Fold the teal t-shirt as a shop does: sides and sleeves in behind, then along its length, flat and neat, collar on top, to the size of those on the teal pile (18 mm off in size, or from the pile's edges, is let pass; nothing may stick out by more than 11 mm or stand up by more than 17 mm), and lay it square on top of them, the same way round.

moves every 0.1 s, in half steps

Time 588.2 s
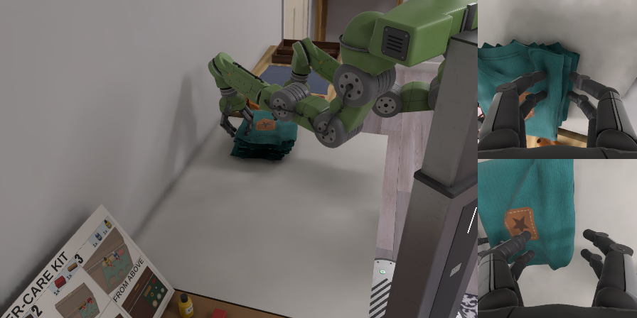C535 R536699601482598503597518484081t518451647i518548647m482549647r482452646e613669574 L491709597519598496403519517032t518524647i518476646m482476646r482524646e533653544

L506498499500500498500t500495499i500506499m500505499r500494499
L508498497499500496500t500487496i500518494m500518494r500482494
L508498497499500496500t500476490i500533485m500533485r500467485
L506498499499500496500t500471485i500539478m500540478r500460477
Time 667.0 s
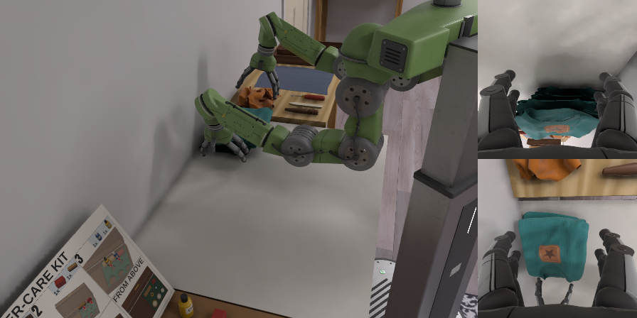C535 R508686636479598506594521472126t518426646i518574646m482574646r482426647e586648596 L477715572510594533404500529126t518574646i518426646m482426646r482574646e539675518

hold
L504498499
R504498501
hold
R504500499
L502498500
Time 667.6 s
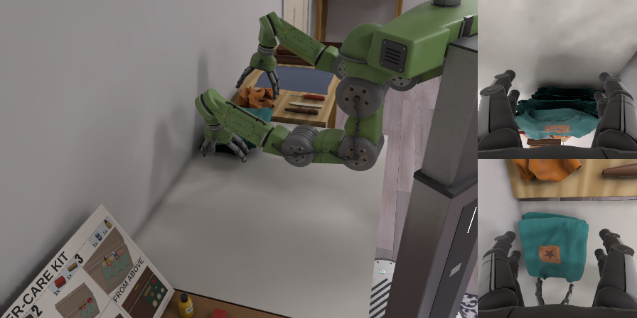C535 R508686636479598506594521472126t518426646i518574646m482574646r482426647e586648596 L478715572510594533404500529126t518574646i518426646m482426646r482574646e539675518

Re495504505
hold
Re495502505
hold
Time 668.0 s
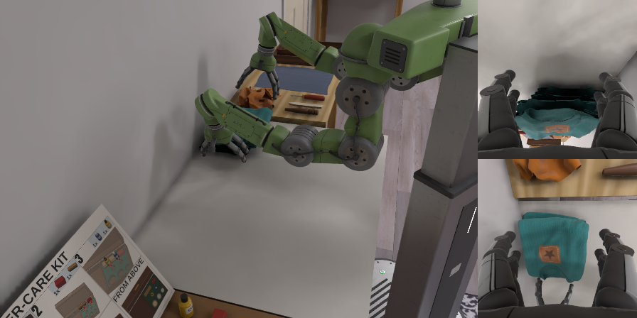C535 R508686636480598506594521472126t518426646i518574646m482574646r482426647e586648596 L477715572510594533404500529126t518574646i518426646m482426646r482574646e539675518

R510498497501500504500
R515498492503500506500
R519500491503500508500
R519500491506502511500
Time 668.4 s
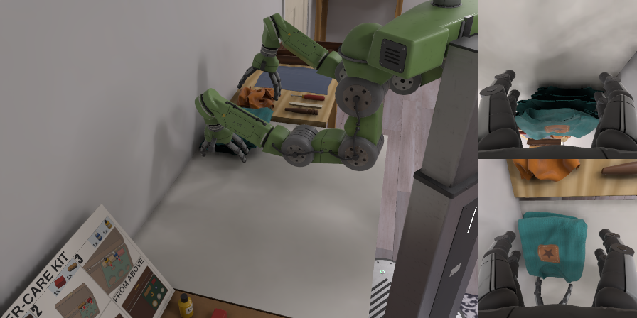C535 R510686635476597508593525473126t518426646i518574646m482574646r482426647e588654595 L477715572510594533404500529126t518574646i518426646m482426646r482574646e539675518

R521502489506502513500
R520502487504500514500
R521504489506500513500
R521506489506502515500
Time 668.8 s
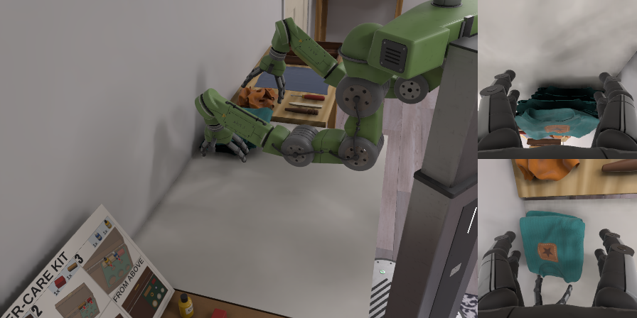C535 R514687633466593512589536473126t518426646i518574646m482574646r482426647e595665591 L477715572510594533404500529126t518574646i518426646m482426646r482574646e539675518

R518508487507502517500
R516510487507502517500
R514512488507502517500
R513514490507502519500
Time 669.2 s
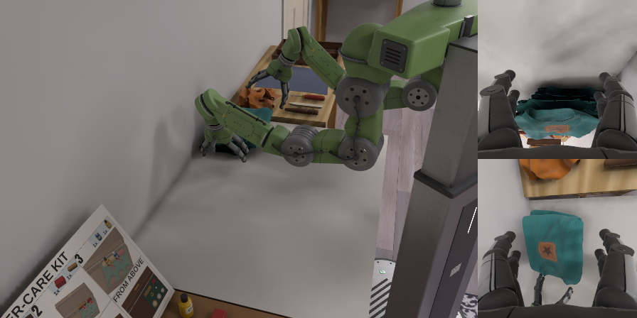C535 R517689630454587518583549474126t518426646i518574646m482574646r482426647e602676587 L477715572510594533404500529126t518574646i518426646m482426646r482574646e539675518

R509516493509502519500
R509516493509502519500
R507518491509502521500
R505520493507502519500
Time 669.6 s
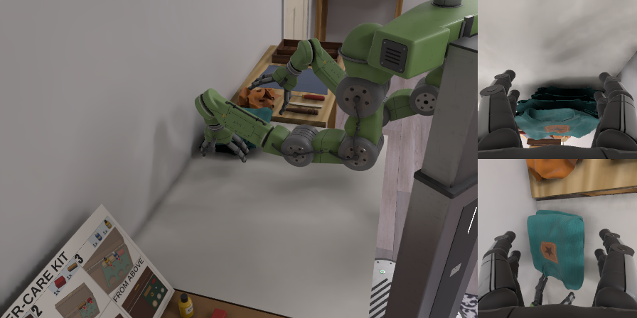C535 R518693629442578524574563476126t518426646i518574646m482574646r482426647e611686582 L477715572510594533404500529126t518574646i518426646m482426646r482574646e539675518

R501524494504500514500
R497532496503500510500
R491538497503500508500
R490542498503500506500
